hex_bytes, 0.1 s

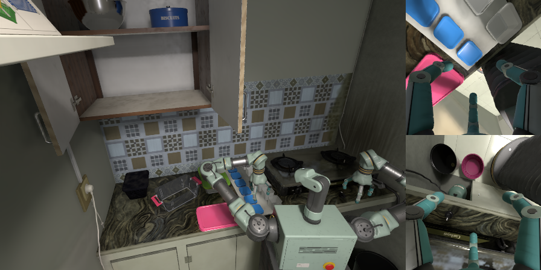R 838 851 928, 0 100 0, -100 0 4, 118, tips 0 -67 147, 58 34 146, -58 34 146. L 289 860 967, 5 100 -4, 100 -5 -3, 89, tips 0 56 147, 44 -25 147, -44 -26 147. Base. Camera 1864, -2 43 90, 100 4 0

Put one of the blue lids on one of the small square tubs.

8008008008008008002C28008008008008008008008008007F08188127B279AA0C4E0800800800800800800800800800800800800
